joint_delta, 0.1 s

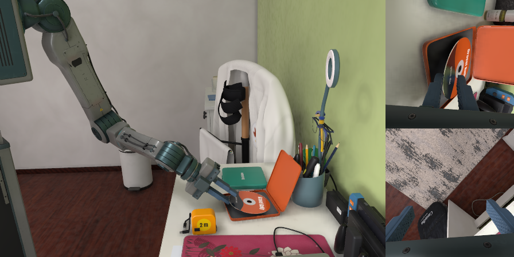R joints 46 0 65 0 -110 0, 724 -240 192, 0 0 -100, 0 100 0, 110. L joints -2 19 92 -22 -55 -33, 561 490 33, 58 53 -61, 45 42 79, 21. Torso joints 816. Camera 1123 -128 515, -72 63 -31, 67 74 -6

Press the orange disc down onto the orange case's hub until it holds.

L501500500500500499500
